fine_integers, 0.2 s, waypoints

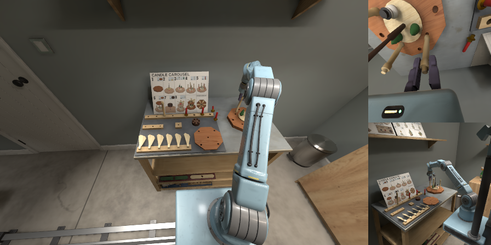R 679 -228 165, 0 0 -100, 0 100 0, 16. Base. Camera 19 181 661, 68 -3 -73, -5 -100 0
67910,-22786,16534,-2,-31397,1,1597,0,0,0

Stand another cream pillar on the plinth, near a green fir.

67915,-22746,16553,-2,-31402,9,45,-1,-10,0
